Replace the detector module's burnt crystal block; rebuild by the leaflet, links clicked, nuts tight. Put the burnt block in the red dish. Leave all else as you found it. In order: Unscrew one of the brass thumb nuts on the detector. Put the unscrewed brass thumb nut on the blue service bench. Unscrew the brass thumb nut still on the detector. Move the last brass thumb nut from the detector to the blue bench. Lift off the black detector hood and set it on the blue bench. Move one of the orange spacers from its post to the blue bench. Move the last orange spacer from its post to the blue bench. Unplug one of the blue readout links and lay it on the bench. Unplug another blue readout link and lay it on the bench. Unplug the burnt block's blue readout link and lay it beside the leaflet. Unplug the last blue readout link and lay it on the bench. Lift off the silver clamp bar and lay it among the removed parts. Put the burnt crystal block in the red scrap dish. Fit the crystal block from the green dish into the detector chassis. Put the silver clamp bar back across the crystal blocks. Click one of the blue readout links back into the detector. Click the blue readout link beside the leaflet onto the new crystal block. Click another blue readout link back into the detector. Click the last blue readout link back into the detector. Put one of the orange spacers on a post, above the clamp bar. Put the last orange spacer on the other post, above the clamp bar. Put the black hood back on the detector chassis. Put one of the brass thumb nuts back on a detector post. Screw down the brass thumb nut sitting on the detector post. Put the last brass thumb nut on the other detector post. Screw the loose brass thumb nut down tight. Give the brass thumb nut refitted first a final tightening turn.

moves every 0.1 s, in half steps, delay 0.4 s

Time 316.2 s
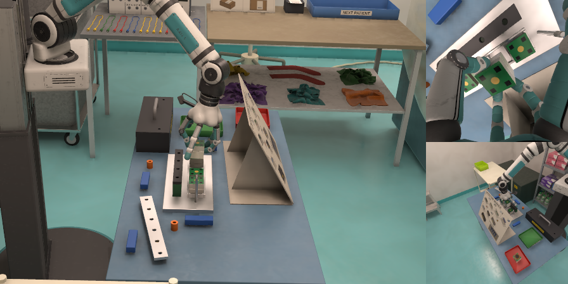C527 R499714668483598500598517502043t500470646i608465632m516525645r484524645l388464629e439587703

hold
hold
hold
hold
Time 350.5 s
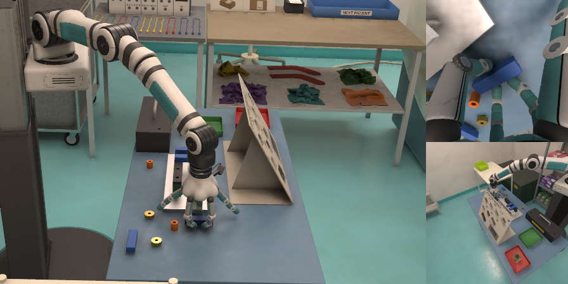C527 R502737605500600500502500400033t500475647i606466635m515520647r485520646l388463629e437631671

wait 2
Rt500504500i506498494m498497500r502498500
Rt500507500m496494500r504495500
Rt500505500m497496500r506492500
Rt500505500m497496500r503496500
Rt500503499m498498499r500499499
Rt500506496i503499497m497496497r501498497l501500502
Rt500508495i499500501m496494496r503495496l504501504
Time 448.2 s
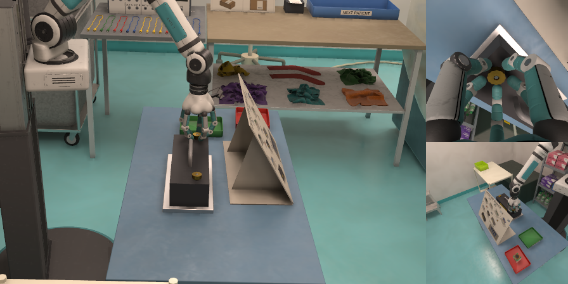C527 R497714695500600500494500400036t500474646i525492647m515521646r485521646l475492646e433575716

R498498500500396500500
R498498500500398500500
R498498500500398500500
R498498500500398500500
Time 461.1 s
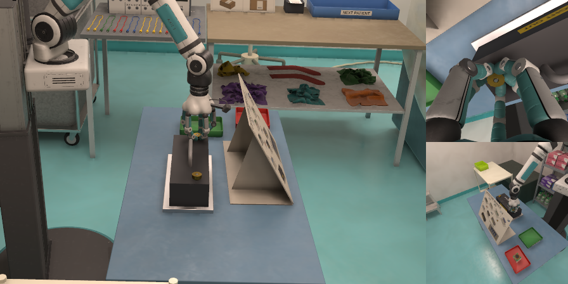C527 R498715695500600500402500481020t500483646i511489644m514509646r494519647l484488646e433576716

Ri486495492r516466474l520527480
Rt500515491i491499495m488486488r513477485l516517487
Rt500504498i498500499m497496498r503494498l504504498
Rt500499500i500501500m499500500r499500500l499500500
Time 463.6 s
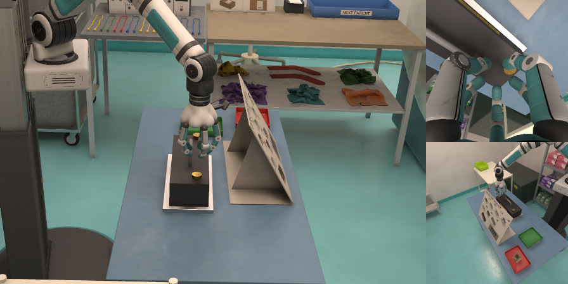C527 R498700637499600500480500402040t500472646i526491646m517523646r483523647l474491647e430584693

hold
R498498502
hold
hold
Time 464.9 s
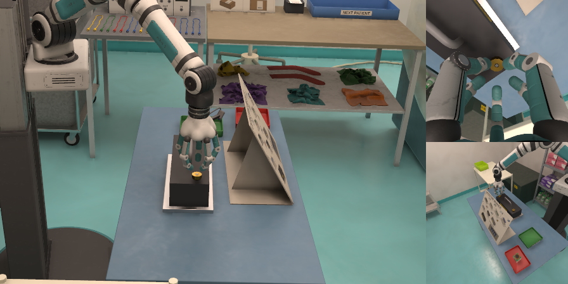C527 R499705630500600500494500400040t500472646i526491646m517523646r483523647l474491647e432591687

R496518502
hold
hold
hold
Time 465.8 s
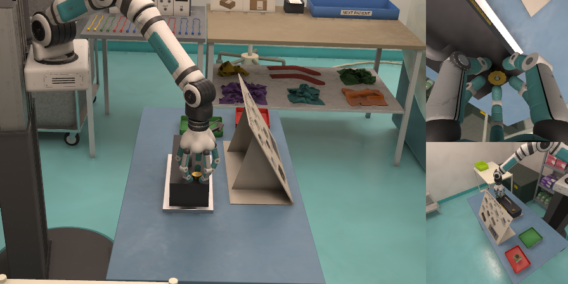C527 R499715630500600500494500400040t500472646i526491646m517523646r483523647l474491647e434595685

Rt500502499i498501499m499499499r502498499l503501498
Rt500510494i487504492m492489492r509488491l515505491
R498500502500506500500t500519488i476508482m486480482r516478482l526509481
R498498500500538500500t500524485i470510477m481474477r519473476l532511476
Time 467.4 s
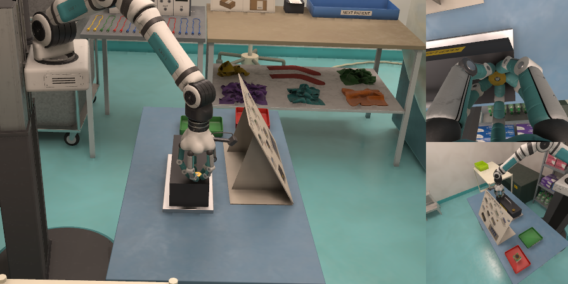C527 R499715630500600501413501451021t500482646i515490645m516511645r493517646l482499646e434596685

Rt500500499
R498496502t500500499i500500499m500501499r500501499l500500499
Ri500501499m500501499l500500499
R498494502t500498500i502500499m501502500r498502499l498499499
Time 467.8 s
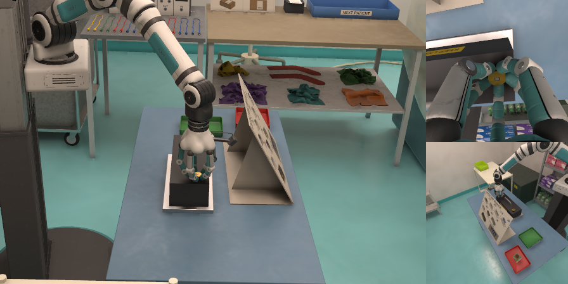C527 R499715630500600501413500451021t500482646i516490645m515512645r492517646l482498646e434596685

R498480502t500493500i507500500m503507500r495505500l493496499
R498460502t500491500i510501501m502509501r493505501l492493500
R498432502t500494500i508502501m500507501r494503501l495494500
R494412504t500498500i504502501m498504501r496500501
R480404516l500499500
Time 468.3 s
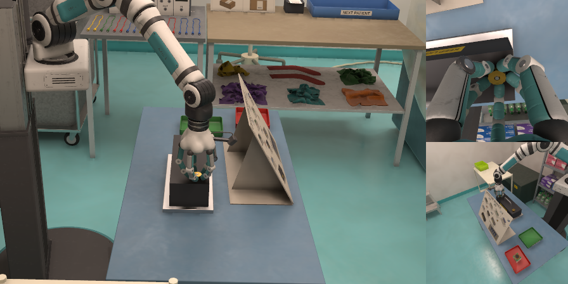C527 R499714630500600500413500451027t500479646i518489646m517513645r491519646l479498647e434595685

R461410533t500501500m499501500
R445424547
R437442555
R437462555
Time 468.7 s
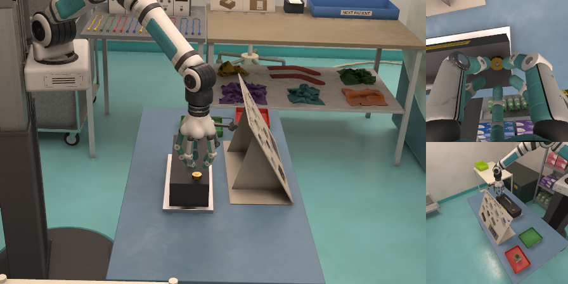C527 R498701630500600500413500451040t500471646i527490646m518522646r484523646l473492646e430588688

R441480549
R457492537
R472498522
R486500510
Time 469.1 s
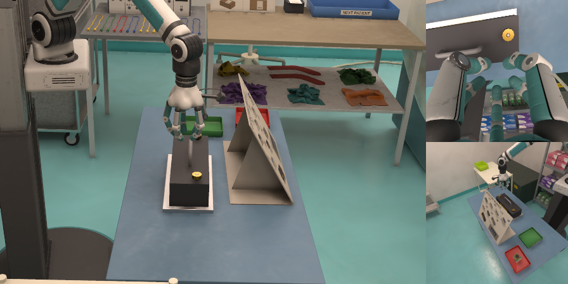C527 R489686638501600500413501451040t500472646i527491647m517522646r484523647l473492646e419573698

hold
R498498502
hold
hold
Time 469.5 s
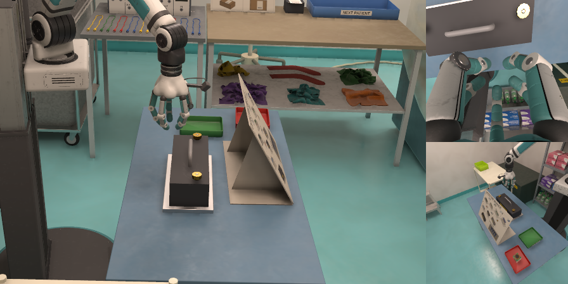C527 R478682648501600500413501451040t500472646i527491647m517522646r484523647l473492646e412566704

R498498500
hold
hold
hold
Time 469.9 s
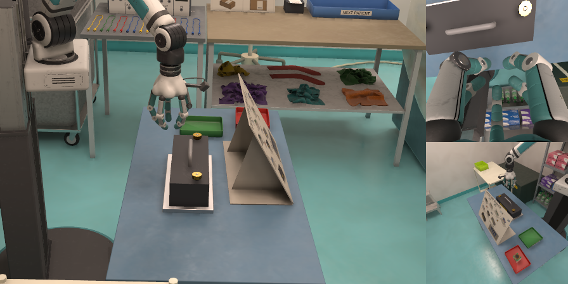C527 R478682648500600500413500451040t500472646i527491647m517522646r484523647l473492646e412566704

hold
hold
hold
hold
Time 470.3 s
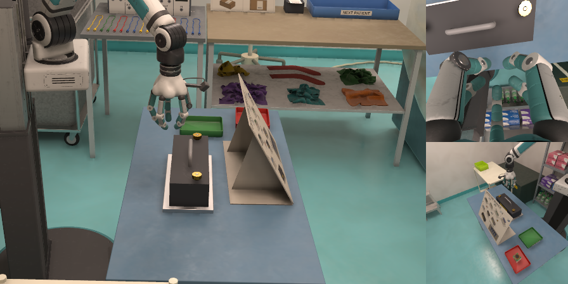C527 R478682648500600500413500451040t500472646i527491647m517522646r484523647l473492646e412566704

done
